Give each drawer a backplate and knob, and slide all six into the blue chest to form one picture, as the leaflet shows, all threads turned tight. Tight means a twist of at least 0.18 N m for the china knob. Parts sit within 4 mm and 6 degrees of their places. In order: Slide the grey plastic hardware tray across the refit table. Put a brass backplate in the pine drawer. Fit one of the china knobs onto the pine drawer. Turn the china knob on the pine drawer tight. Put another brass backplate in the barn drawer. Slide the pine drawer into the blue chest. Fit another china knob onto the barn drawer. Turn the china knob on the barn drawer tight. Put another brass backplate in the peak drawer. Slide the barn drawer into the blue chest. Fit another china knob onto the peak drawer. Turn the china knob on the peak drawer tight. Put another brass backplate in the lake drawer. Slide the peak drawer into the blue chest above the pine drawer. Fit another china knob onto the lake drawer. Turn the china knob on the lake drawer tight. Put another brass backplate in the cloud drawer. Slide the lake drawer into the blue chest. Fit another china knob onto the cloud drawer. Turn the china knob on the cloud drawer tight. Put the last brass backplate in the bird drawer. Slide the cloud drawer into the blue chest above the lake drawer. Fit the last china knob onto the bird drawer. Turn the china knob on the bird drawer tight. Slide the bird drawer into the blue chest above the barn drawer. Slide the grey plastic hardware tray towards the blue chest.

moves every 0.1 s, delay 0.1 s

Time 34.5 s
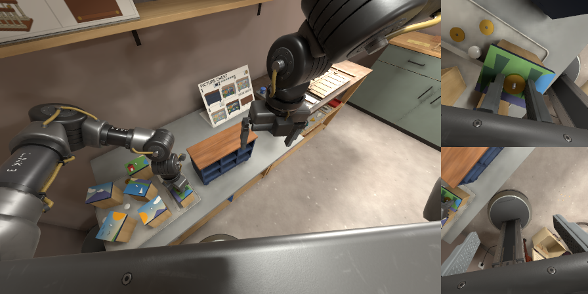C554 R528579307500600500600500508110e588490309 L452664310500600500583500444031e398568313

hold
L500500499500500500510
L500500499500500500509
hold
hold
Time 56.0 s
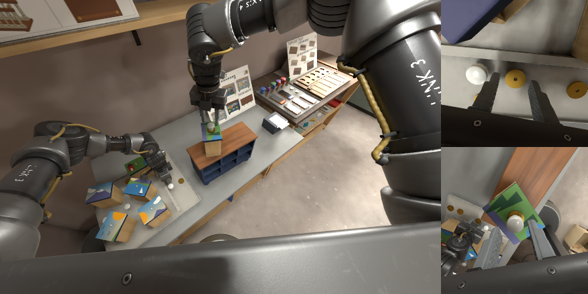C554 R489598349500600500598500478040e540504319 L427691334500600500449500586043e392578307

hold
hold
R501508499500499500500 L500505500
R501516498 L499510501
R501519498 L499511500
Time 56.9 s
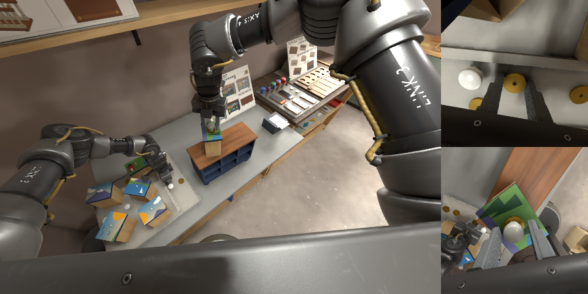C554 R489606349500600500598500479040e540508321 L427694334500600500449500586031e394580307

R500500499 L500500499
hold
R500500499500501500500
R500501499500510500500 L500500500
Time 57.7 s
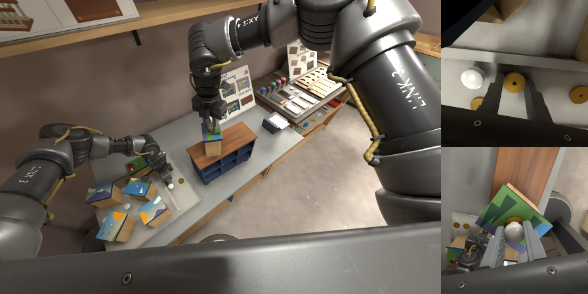C554 R489606349501600500584500445026e540510322 L427693334500600500447500585031e394580307

R501503500500562501500 L491455501500474500500
R501503500500563500500 L484444501500461500500
R501502499500562500500 L478440501499451500500
R500503499500563500500e502509504 L471439503499444500500
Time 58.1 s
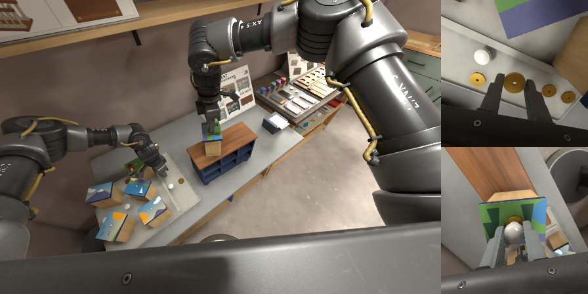C554 R489606349500600500517500401026e543516325 L422675335500600501419500558031e385571305

R500503499500563500500 L465444505499442500500
R500503499500562500500e499501500 L455454508499443500500
R500503499500562500500e500501500 L448468511499446500500
R500503500500563500500e499499499 L449489511499456500500
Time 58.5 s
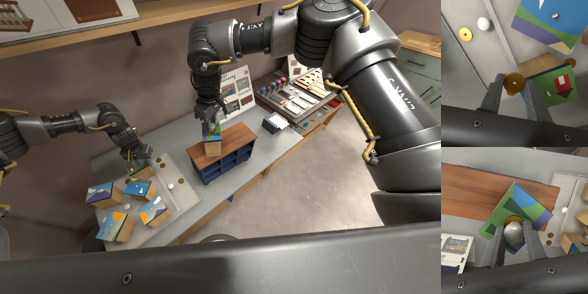C554 R489606349500600500439500421026e544518326 L407655337501600500401501486031e371560298

R499503500499564500500 L457508510500467501500
R499503500499562500500e500503501 L474519506500480501500
R500502500500562500500e499500500 L488518504500490501500
R502502501500562500500e499499500 L498511502
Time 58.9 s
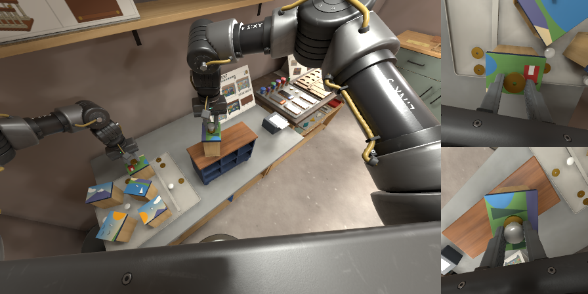C554 R489607349500600500400500493026e544519327 L393657340500600500415500447031e367561293

R501502501500563500500e499499499
R501502501500563500500e499500500 L500501500501500500500
R501502501500563500500e499500500
R501502501500563500500e500500500 L500500500
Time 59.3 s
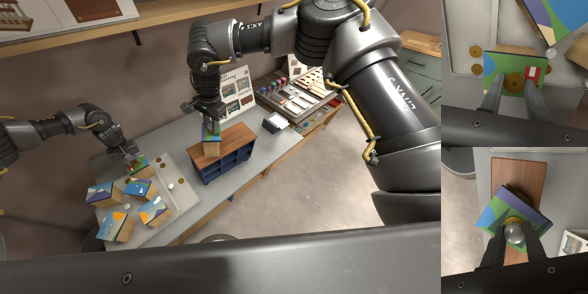C554 R489607349500600500428500570026e544518326 L393659340500600500416500446031e367562294

R501502501500562500500e500501500
R501502501500562500500e500503501
R501502501500563500500e501505502
R501502501500563500500e500500500
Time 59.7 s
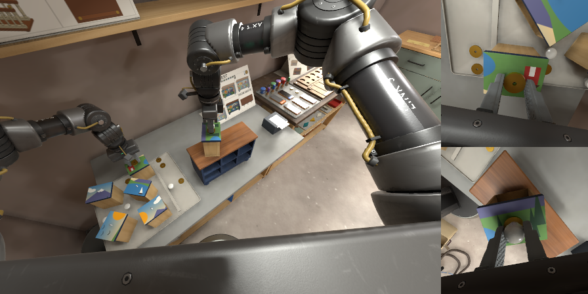C554 R489607348500600500503500600026e544518326 L393659341500600500416500446031e367562293

R501502502500563500500e500500500
R501502502500562500500e500500500
R501502501500560500500
R501502501500549500500e502507502
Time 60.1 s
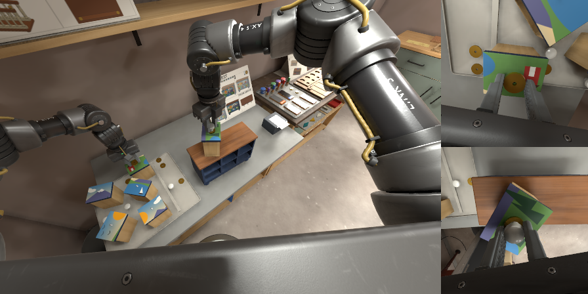C554 R489607349500600500576500565026e544518326 L393660341500600500416500446031e367562293

R501502501500536500500
R501502501500520500500
hold
R502502501500502500500
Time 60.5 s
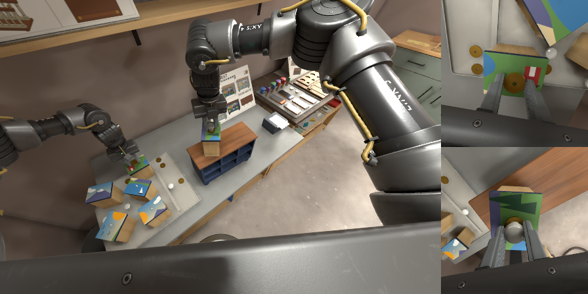C554 R489606349500600500596500528026e544520327 L393659340500600500416500446031e367562293

hold
hold
R501500501 L500500502
R501498501500499500500 L499501503
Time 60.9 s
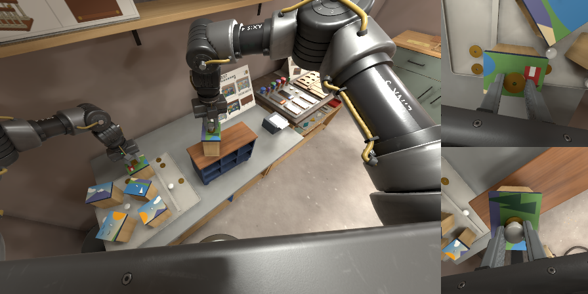C554 R489606349500600500596500527026e544520327 L393659341500600500416500446031e367562293

R501497501500494500500
R501497500500488500500 L500502501
R501498499500478500500 L500502499
R500498499500470500500 L500503499
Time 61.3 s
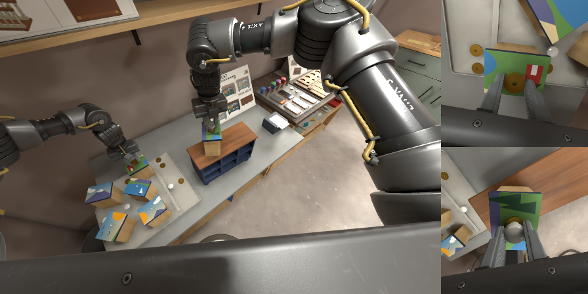C554 R489606349500600500593500537026e544520326 L393660341500600500416500446031e367562293

R500499499500472500500 L500504499
R500499500500480500500e498492497 L500506500
R501501500500490500500 L500507500
R500502500500496500511 L501507500
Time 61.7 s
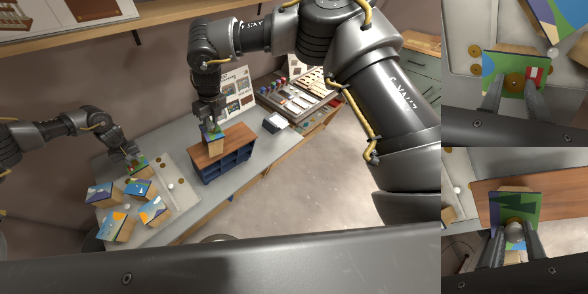C554 R489606349500600500576500565026e544518326 L392662341500600500416500446031e368563294

L501505500
L500503500
hold
R500500500500499500500
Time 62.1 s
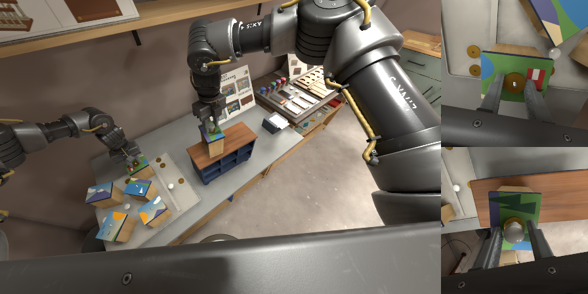C554 R489606349500600500574500567037e543517326 L392664341500600500416500446031e368565294

R501500500500491500500
R501500500500480500500
R500500500500463500500
R500500500501450500500
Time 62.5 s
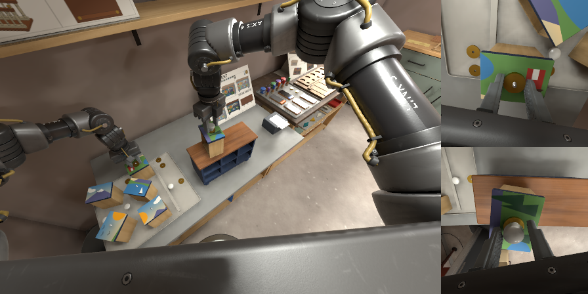C554 R489606349500600500562500579037e543517325 L392664341500600500416500446031e368565294

R500499500501442500500e495484493
R500500499500441500500
R500499500500440500500
R501500500500443500500
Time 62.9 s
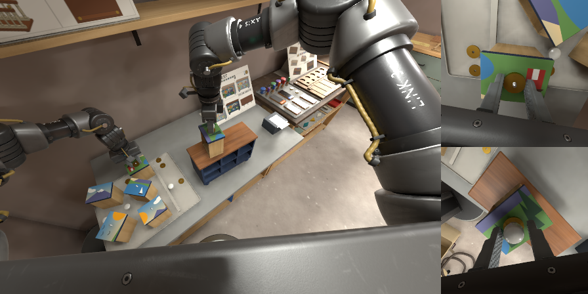C554 R489607349500600500489500599037e542512323 L392664341500600500416500446031e368565294

R501499500500454500500 L501500500
R501500500500467500500e494491494
R500500500500482500500
hold
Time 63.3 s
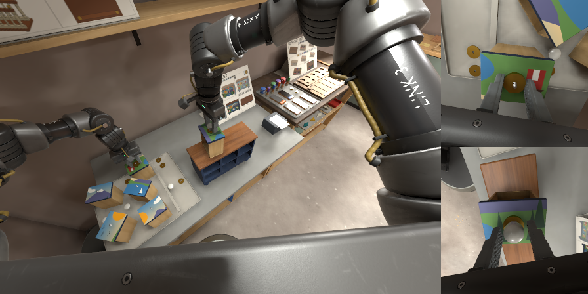C554 R489606349500600500437500578037e540508321 L393664341500600500416500446031e368565294

hold
hold
hold
R501499500500500500463 L500500500500500500510
L500500500500500500509
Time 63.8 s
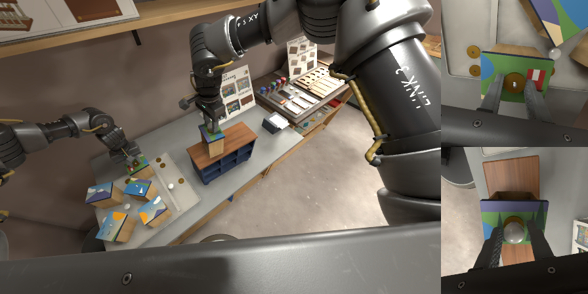C554 R489606349500600500435500576037e539507320 L393664341500600500416500446031e368565294

R500499499
L500500499
hold
hold
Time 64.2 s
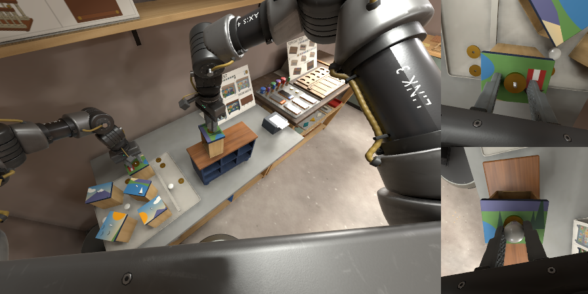C554 R489606349500600500435500576026e539507320 L393664341500600500416500446040e368565294

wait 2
L500496500500498500500e501494503
L500488500500496500500e499490502
L505479498500491500500
L513472494500482500500
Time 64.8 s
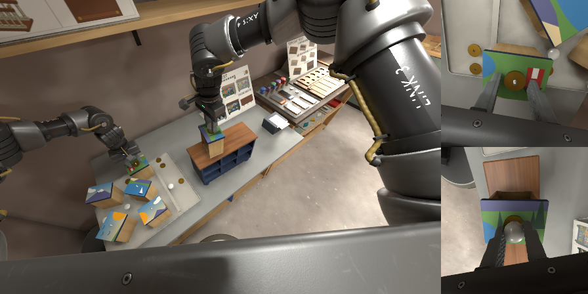C554 R489606349500600500435500576026e539507320 L393661341500600500418500443040e368563294

R500501500500506500500 L528476486500470500500
R500502500500515500500 L545488479500457500500
R500503500500530500500 L555507474499447500500
R500503500500545500500 L557521474499441500500
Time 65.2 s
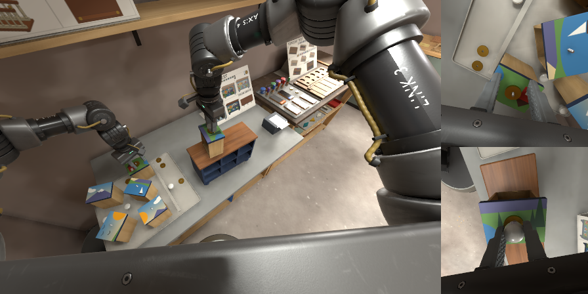C554 R489606349500600500445500584026e540508321 L406654335500600501451501413040e367561294

R500503500500556501500 L553534476499438500500e525528514
R500503500500561501500 L549543477500438499500e528529514
R500503501500561500500 L541548481500444500500
R500503501500562500500e504514506 L534551484500453499500
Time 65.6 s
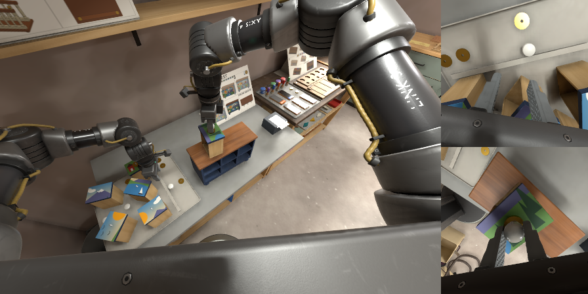C554 R489606349500600500515500599026e542513324 L425668326500600500529500404040e376572299

R500503501500562500500 L522545490500466499500
R500503501500561500500 L510534495500481500500
R500503501500554500500 L503519499500492500500
R501503501500542500500 L500508500
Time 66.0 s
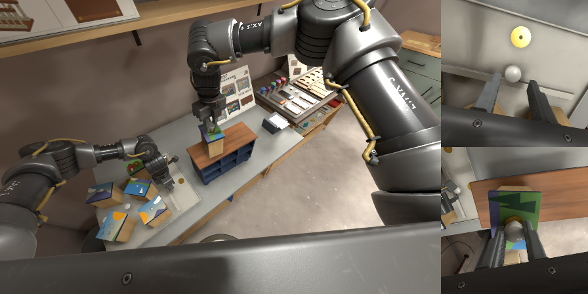C554 R489606349500600500582500557026e544518326 L433684322500600500565500424040e385586299

R501503501500527500500
R500503500500514500500 L500500501
hold
hold
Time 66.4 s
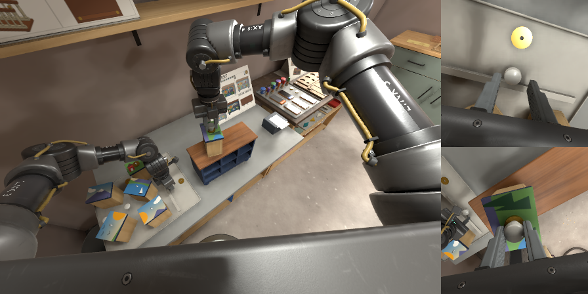C554 R489606349500600500596500528026e544521327 L433685322500600500565500424040e385587299

hold
R500494500499500501500e503492498 L499501501
R502485499499500502500e508488498 L498504502
R509474496499499505500e525484499 L498508502
R520471489497498508500e545486501 L500512500
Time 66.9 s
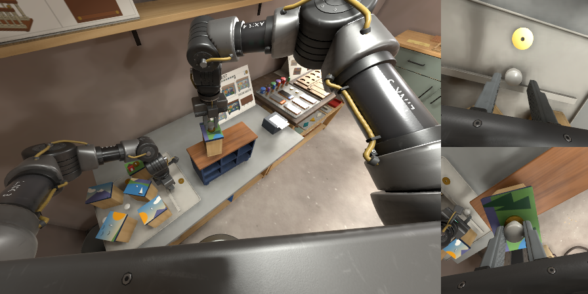C554 R489604349499600500596501527026e546519327 L433686322500600500565500424040e385587298

R536479482496497513500e573495503 L501513499
R550492476494496517500e593509501 L502512499
R557506473493498520500 L502509500
R557515472492501522500 L502505501500500500460
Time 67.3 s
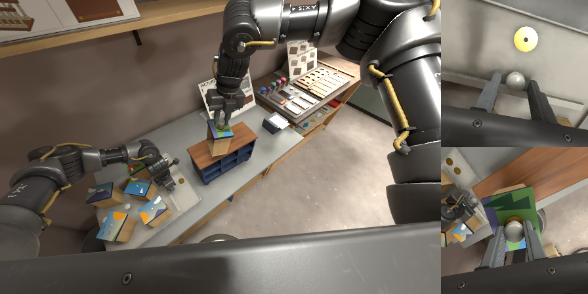C554 R501597343483599495594517530026e571517328 L433691323500600500565499424040e387590298

R552522473492505523500 L500502500
R547526473492508524500
R542529475493511525500
R540531477494514525500
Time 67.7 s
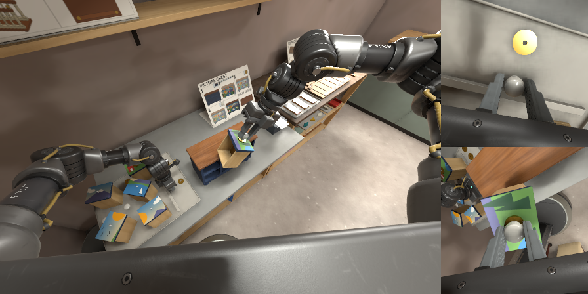C554 R521604332454588487585548523026e610535319 L433692322500600499565499424027e387591297

R536532481496516524500e567546438
R532534484497517522500 L500498500500499500500
R527534486499519521500 L499492500500498500500
R524535488500521520500 L497483501500494500500
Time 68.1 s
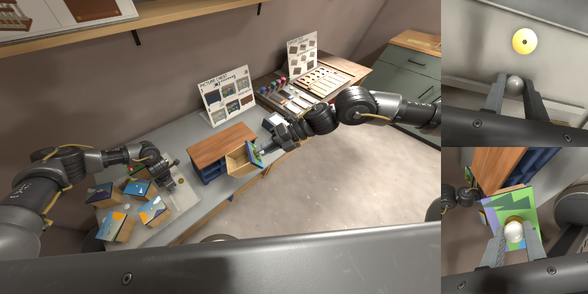C554 R535616325427568495568574503026e637554296 L433691323500600499565500424026e386591298

R522535490502522519500 L492467504500485500500
R521536492503522517500 L485452507500475500500
R520537493504522516500 L475443511500464500500e475460501
R518538495505523515500 L467441515500455500500e474447503
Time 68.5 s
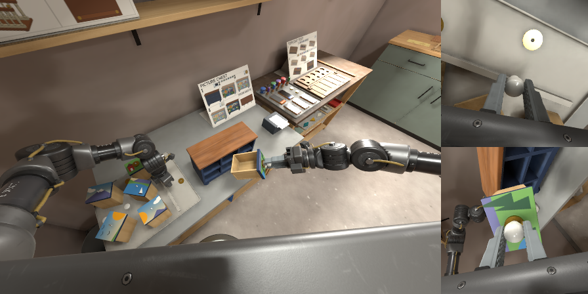C554 R544630321414547519545588488026e648565275 L430680324500600500578500438026e382585297

R515539496506523514500 L460444518499449500500e475441502
R514540496506523513500 L456449520499447500500e476452495
R513542497507523512500 L450456523499448500500e476464488
R511545498508523512500 L445466524500450500500e479473486
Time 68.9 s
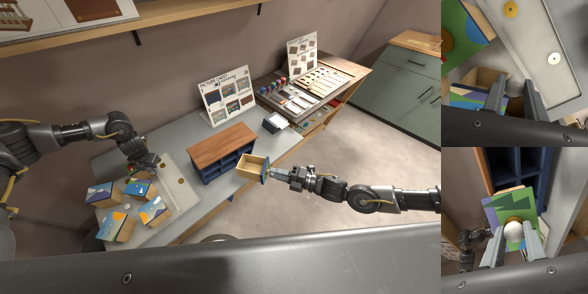C554 R551645320417528548523596485026e647578268 L416658330500600500600500498026e372565297

R508549501510523511500 L447487523500459500500e487482491
R504552504511522510500 L454505521500468500500
R497548512510519509500 L471517513500481501500
R490538519508515507500 L487519506500490501500
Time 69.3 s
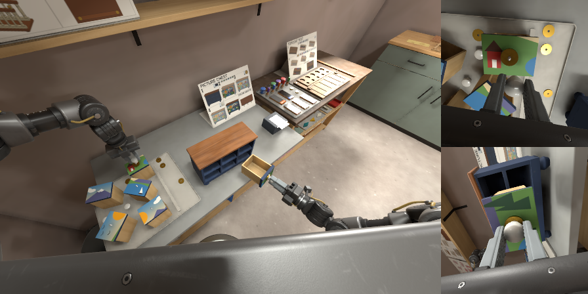C554 R556663320433509574505600493026e635605262 L396651340501600500585500553026e366558293

R486522521505509505500 L497512502
R487509517503505503500 L500505500
R491502511
hold
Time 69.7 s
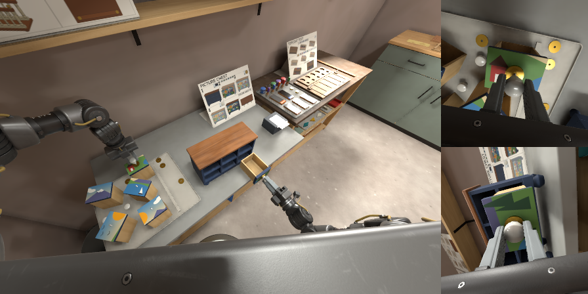C554 R553674327444498583498600501026e619621258 L392656341500600499580500560026e367561293

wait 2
L500500500
hold
R499499500
R498499500
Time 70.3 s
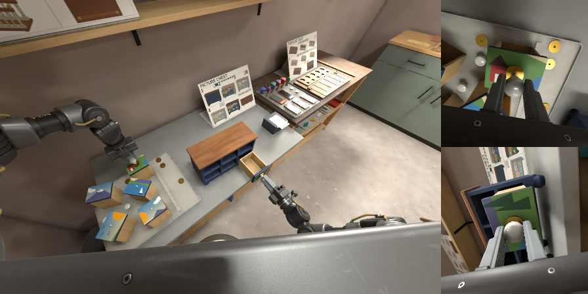C554 R552674328444498583498600501026e618622259 L392656341500600500580500560026e367561293

hold
hold
hold
R500498500500501500500 L500501500
R499498501500502500500e499500503 L499502500
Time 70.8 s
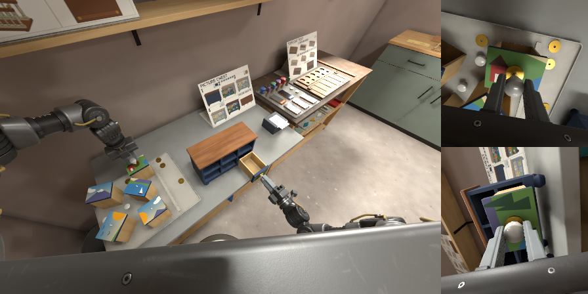C554 R551674328444498583497600501026e618622259 L392656341500600500580500560026e367561293

R499498502500503500500e498500503 L499503500
L499504500
R498499502 L500505500
R498499503500501500500 L500505499
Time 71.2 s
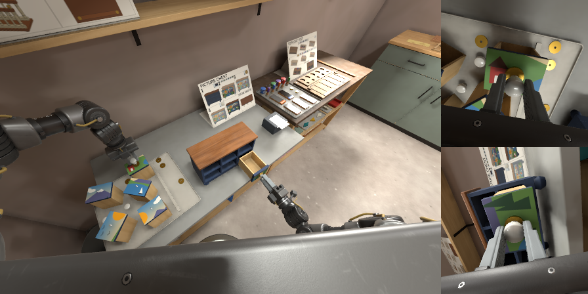C554 R551673329447499585498600500026e618622260 L392658341500600500580500560026e367562293

R498499504 L500506499
R498499504 L500506500
R497499504 L500504500
R497499504
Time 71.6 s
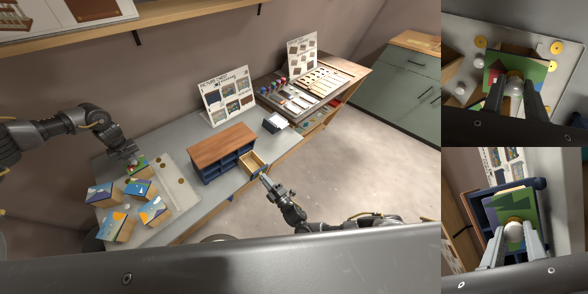C554 R550673330448499585498600500026e617622260 L392660341500600499580500560026e367563294

R497499504
R497499504
hold
R499500501
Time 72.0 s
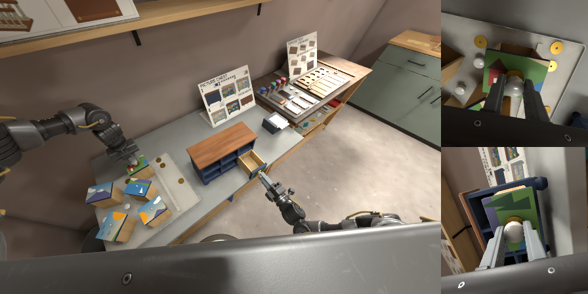C554 R549673332448499585498600500026e616622261 L392660341500600500580500560026e367563294

hold
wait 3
R495499507 L501503500500510500500
R490499514501499500500 L501503500500522500500
R484499524 L501503500500538500500
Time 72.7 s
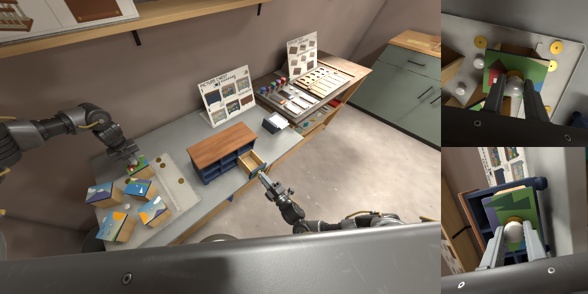C554 R548673333448499585498600500026e616622262 L392660341500600500582500557026e367563294

R480500530500498500500 L501503500500551499500e502492504
R477499534500498500500 L501503500500558499500
R477499533500498500500 L501503499500561500500
R480500528500498500500e484501521 L501503499500561500500e503490505
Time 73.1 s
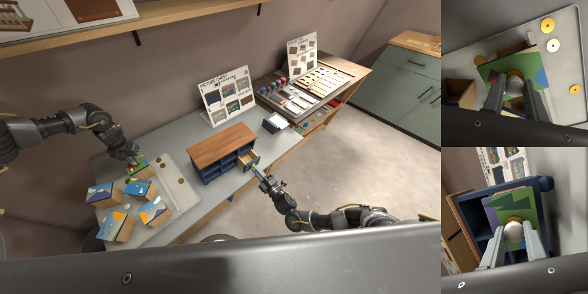C554 R541674344446499584498600500026e610624268 L392660341500600500600500499026e368560295

R485499522e487500517 L501503499500562500500
R489499515500499500500 L501503499500562500500
R494500509 L500503499500562500500
R497500505497499504500 L500503499500562500500
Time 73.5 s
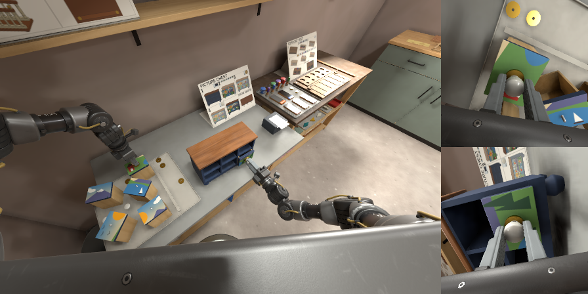C554 R535673353444499583499600500026e604624274 L393660341500600500568500427026e369556297

R499500501494499509500 L500503499500562500500
R499500501488500517500 L500503499500561500500
R498500501484500522500e503504488 L499503499500561500500e502497502
R499500501485500521500 L499503499500562500500e500500500
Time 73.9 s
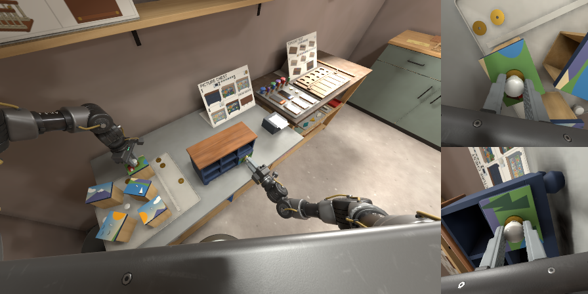C554 R534673354444499583488599493026e604625274 L393660341500600500493500400026e370553298

R499500501489500516500e502505486 L499503499500562500500e499503499
L499503500500562500500
L499503500500561500500e500502500
L499503500500561500500
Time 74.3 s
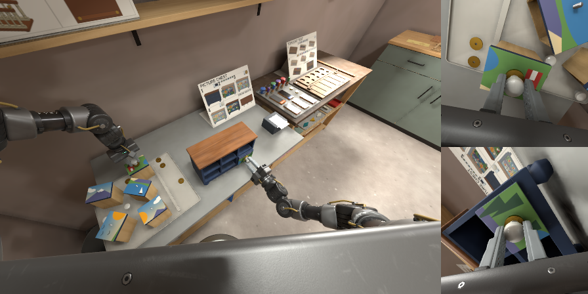C554 R534673354444499583467592478026e604627269 L393660341500600500422500438026e370552298

R499500501499500501500 L499503500500562500500e499505500
L499503500500561500500
L499503501500562500500e499505499
L499503501500562500500
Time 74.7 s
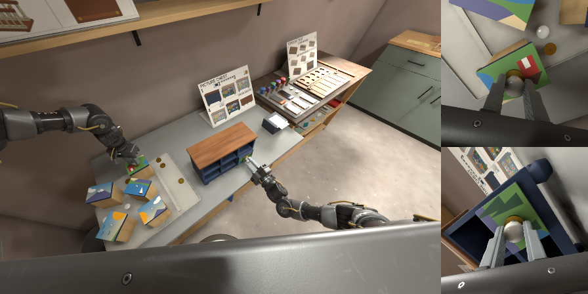C554 R534673354444499583466592478026e605627269 L392660341500600500401500514026e370552298

L499503501500562500500e500502499
L499503501500562500500
L500503501500562500500e500503499
L500503501500561500500
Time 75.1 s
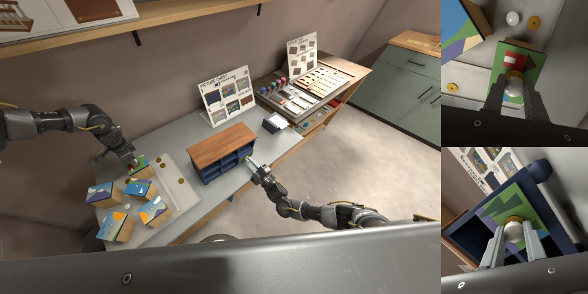C554 R534673354444499583466592478026e604627269 L392660341500600500443500582026e370552298

L500503501500558500500
L500503500500548500500
L500503500500535500500
L500503500500520500500
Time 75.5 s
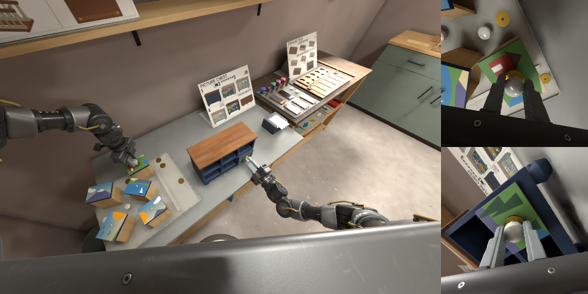C554 R534673354444499583466592478026e604627269 L392660341500600500515500599026e371551299

hold
hold
hold
R499501501499500500511 L500502499
Re500502496 L500499499
